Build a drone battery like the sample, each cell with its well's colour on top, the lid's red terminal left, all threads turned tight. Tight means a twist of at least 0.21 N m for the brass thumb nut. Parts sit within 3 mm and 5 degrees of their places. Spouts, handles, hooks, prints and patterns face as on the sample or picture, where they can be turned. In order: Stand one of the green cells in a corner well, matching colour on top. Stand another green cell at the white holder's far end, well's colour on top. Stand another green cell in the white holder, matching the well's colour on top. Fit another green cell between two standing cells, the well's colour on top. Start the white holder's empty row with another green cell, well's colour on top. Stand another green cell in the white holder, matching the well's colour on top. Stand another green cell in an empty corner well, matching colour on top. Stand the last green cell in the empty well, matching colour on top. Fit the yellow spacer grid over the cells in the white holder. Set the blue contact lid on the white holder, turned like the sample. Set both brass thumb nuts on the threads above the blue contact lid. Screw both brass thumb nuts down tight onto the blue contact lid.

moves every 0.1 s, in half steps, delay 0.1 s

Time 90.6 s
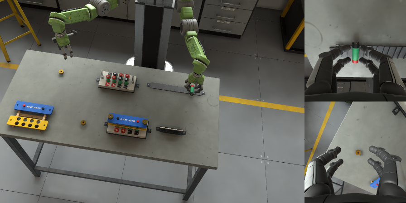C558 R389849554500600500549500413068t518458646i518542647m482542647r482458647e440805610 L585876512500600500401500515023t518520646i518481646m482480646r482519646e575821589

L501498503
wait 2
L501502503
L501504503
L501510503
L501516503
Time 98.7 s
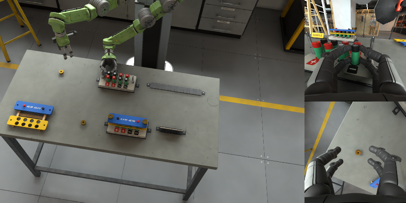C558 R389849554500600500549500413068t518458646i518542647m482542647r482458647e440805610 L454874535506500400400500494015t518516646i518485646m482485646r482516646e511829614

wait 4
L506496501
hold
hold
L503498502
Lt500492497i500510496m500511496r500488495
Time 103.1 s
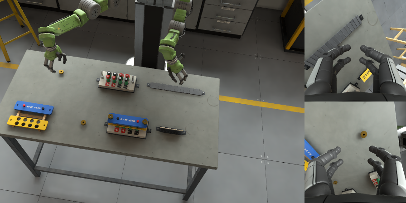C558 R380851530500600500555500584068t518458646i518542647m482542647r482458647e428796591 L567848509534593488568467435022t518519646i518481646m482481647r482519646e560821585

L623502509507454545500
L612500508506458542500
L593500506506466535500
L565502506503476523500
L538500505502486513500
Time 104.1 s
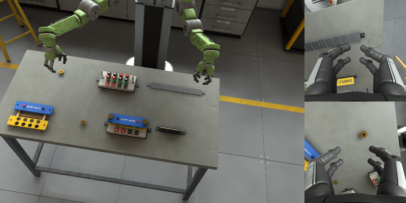C558 R380851530500600500555500584068t518458646i518542647m482542647r482458647e428796591 L593849510501600500593500463022t518519646i518481646m482481647r482519646e579814581

hold
R503496502 L501500503
hold
L499500502
hold
hold
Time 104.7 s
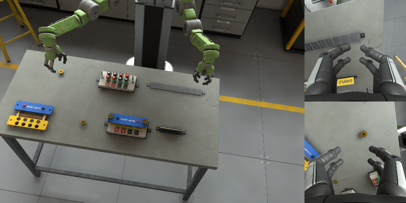C558 R380851530500600500555500584068t518458646i518542647m482542647r482458647e428796590 L593849510501600500593499463022t518519646i518481646m482481647r482519646e579814581

hold
B501497502
B503491506
B504483511
L496498503 B506474515
B508466519
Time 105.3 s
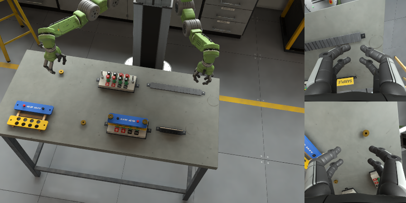C558 R378851526499600500553500585068t518458646i518542647m482542647r482458647e424796587 L592849512500600500594500465022t518519646i518481646m482481647r482519646e575814582

B510459524
B512453528
R499500502 B513447531
B514443533
B515440536
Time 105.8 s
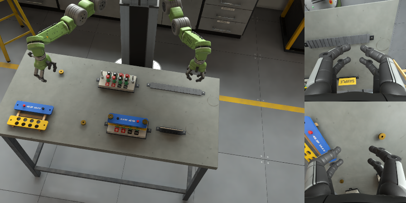C558 R366851509500600500544500590068t518458646i518542647m482542647r482458647e406796575 L580849516501600500597500475022t518519646i518481646m482481647r482519646e557814584

B517437538
B517435538
B517434539
B517435538
B517436538
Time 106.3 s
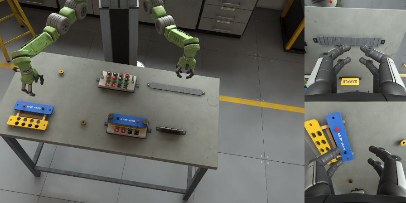C558 R353851481500600500530500595068t518458646i518542647m482542647r482458647e385796554 L563849520501600500599499490022t518519646i518481646m482481647r482519646e533814585

B516439536
B514443534
B513447531
B512452528
B510459524
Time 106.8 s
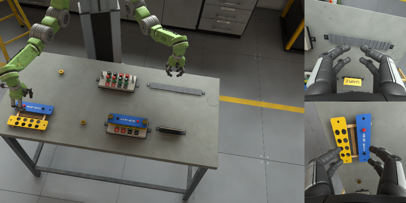C558 R345851459500600500519500598068t518458646i518542647m482542647r482458647e368796535 L550849522501600501600499501022t518519646i518481646m482481647r482519646e512814583

B508466520
B506473516
B505481512
B503489507
hold
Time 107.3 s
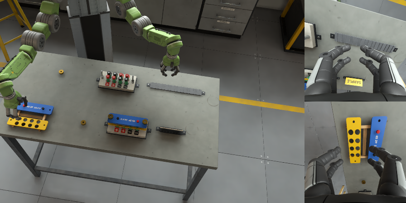C558 R343851450500600500515500599068t518458646i518542647m482542647r482458647e362796526 L545849522501600501600499505022t518519646i518481646m482481647r482519646e503814581

hold
hold
hold
hold
hold
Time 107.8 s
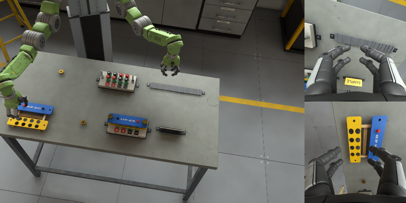C558 R344851451500600500515500599068t518458646i518542647m482542647r482458647e362796526 L545849523500600501600500505022t518519646i518481646m482481647r482519646e503814581

hold
hold
hold
hold
R501510503
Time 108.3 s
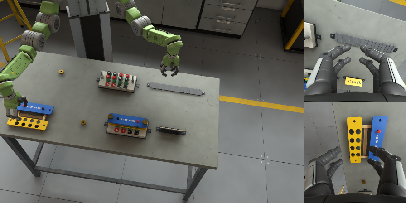C558 R344851451500600500515500599068t518458646i518542647m482542647r482458647e362796526 L545849523501600501600499505022t518519646i518481646m482481647r482519646e503814581

R501526503
R501552503
R503572504
R503582504
R503578502
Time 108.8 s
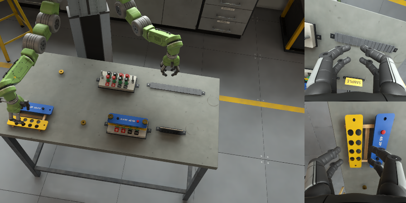C558 R344867451500600501515499599068t518458646i518542647m482542647r482458647e362803526 L545849522501600501600499505022t518519646i518481646m482481647r482519646e503814581

R502560501
R501540503
R501516503
R500504504
hold
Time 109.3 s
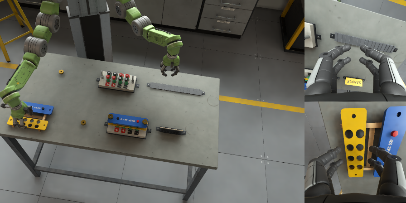C558 R344875450500600500515500599068t518458646i518542647m482542647r482458647e362807526 L545849523501600501600499505022t518519646i518481646m482481647r482519646e503814581

hold
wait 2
R498498503
hold
hold
R501498503
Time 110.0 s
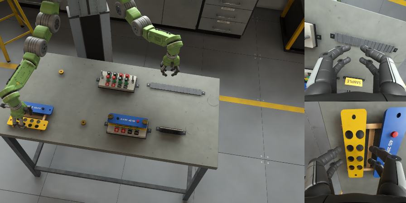C558 R344875450500600500515500599068t518458646i518542647m482542647r482458647e362807526 L545849523501600501600499505022t518519646i518481646m482481647r482519646e503814581

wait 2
R501502503
R501508503
R502514501
R502520501
R501524503
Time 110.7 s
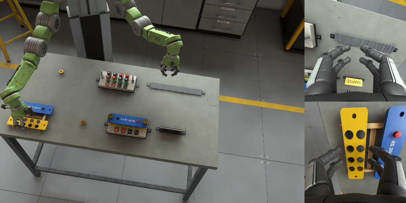C558 R344878450500600500515500599068t518458646i518542647m482542647r482458647e362808525 L545849523501600501600499505022t518519646i518481646m482481647r482519646e503814581

R501522503
R501516503
R500512504
hold
hold
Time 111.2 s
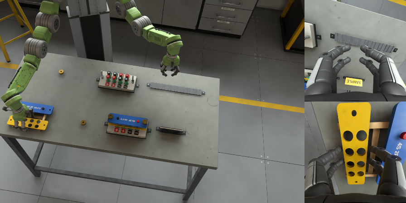C558 R344883450500600500515500599068t518458646i518542647m482542647r482458647e362809525 L545849523501600501600499505022t518519646i518481646m482481647r482519646e503814581

hold
Rt500503500i500497500m500497500r500503500
Rt500505500i500495500m500495500r500505500
Rt500505500i500495500m500495500r500505500
R501498503t500505500i500495500m500495500r500505500
Rt500505500i500495500m500495500r500505500
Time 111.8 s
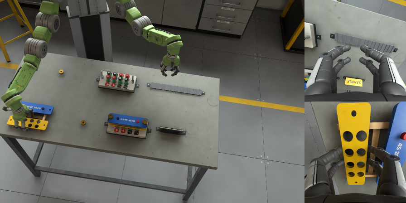C558 R344883450500600500515500599057t518464647i518536647m482536647r482464647e362809525 L545849523501600501600499505022t518519646i518481646m482481647r482519646e503814581

Rt500505500i500495500m500495500r500505500
Rt500502500
Rt500508499i500487498m500487498r500513498
Rt500515497i500478495m500478495r500522495
Rt500517495i500475493m500475493r500525493
R501496503t500517496
R501486503
R501472503t500516496m500476494
R501448503
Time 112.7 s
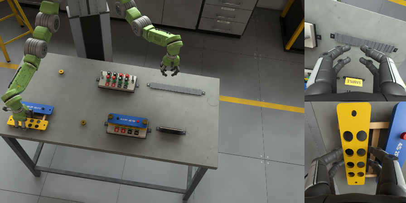C558 R344881450500600500515500599052t518466646i518534646m482534646r482466646e362809525 L545849522501600501600499505022t518519646i518481646m482481647r482519646e503814581

R502426505
R504410505
R511406509
R531418517
R555440533501498498500
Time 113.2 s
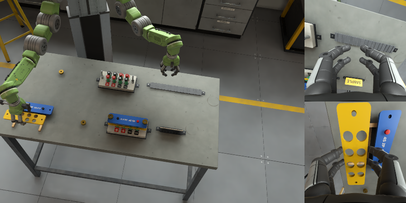C558 R347860451500600499515501599052t518466646i518534646m482534646r482466646e364803528 L545849523501600501600499505022t518519646i518481646m482481647r482519646e503814581

R585466549
R607482559
R622496565e557522559 Le502502497
R625498567
R626500570
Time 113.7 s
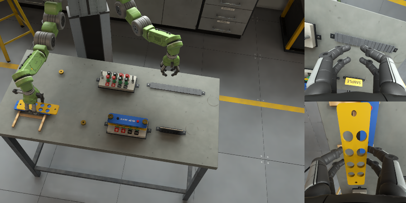C558 R370855464500600499514501599052t518466646i518534646m482534646r482466646e376808542 L545849523500600501600499505022t518519646i518481646m482481647r482519646e503814581

R626504570
R624502569
R624502569
R626502570
R625502567
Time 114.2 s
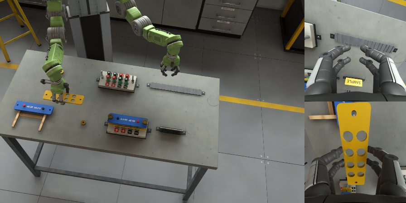C558 R401856481500600499514501599052t518466646i518534646m482534646r482466646e387814556 L545849523500600501600499505022t518519646i518481646m482481647r482519646e503814581

R624502569
R624500569
R624500569
R622500568
R621500567
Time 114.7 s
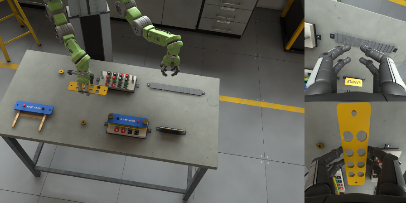C558 R433856498500600499514501599052t518466646i518534646m482534646r482466646e397816562 L545849523500600501600499505022t518519646i518481646m482481647r482519646e503814581

R621500567
R610500561
R594500552
R567500540
R543498526
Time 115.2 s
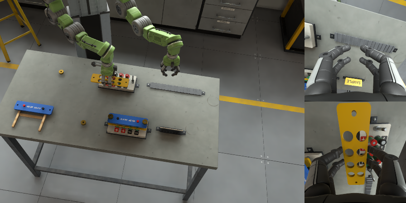C558 R462857513499600500514500599052t518466646i518534646m482534646r482466646e409817564 L546849523500600501600500505022t518519646i518481646m482481647r482519646e503814581

R518498512
hold
hold
hold
hold
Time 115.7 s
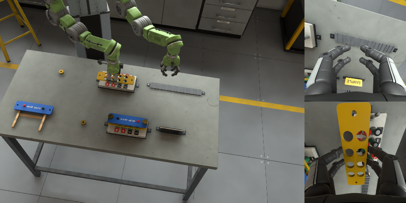C558 R465857515500600500514500599052t518466646i518534646m482534646r482466646e410817564 L545849523500600501600500505022t518519646i518481646m482481647r482519646e503814581

hold
hold
R496498500
hold
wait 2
R498500508
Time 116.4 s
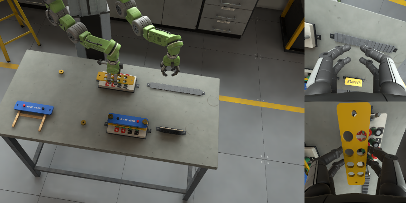C558 R465857514500600500514500599052t518466646i518534646m482534646r482466646e410817564 L545849523500600501600500505022t518519646i518481646m482481647r482519646e503814581

R497500517
R500500530
R501500539
R503502548
R502504547
